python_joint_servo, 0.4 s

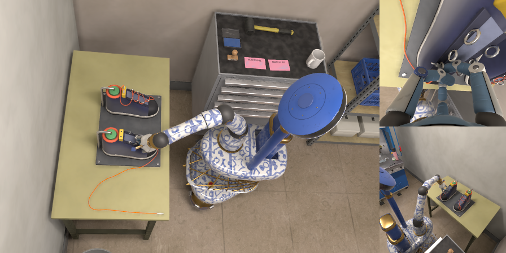R joints -28 24 -2 81 -23 67 124, 581 151 122, 31 -27 -91, -5 -96 26, 9, tips 0 15 115, 9 5 134, -11 6 136. Torso joints 350. Base. Camera 627 930 1962, -14 -44 -89, -99 -2 17
arm.servo_j([-0.482, 0.426, -0.037, 1.412, -0.403, 1.161, 2.169])
arm.gripper.move(0.009)
arm.move_thumb(0.000, 0.015, 0.115)
arm.move_index(0.009, 0.005, 0.134)
arm.move_middle(-0.011, 0.006, 0.136)
torso.move(0.350)
base.move(0.000, 0.000, 0.000)

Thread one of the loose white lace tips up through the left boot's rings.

arm.servo_j([-0.478, 0.381, -0.015, 1.423, -0.415, 1.191, 2.040])
arm.gripper.move(0.019)
arm.move_thumb(0.000, -0.019, 0.133)
arm.move_index(0.015, 0.009, 0.132)
arm.move_middle(-0.015, 0.008, 0.132)
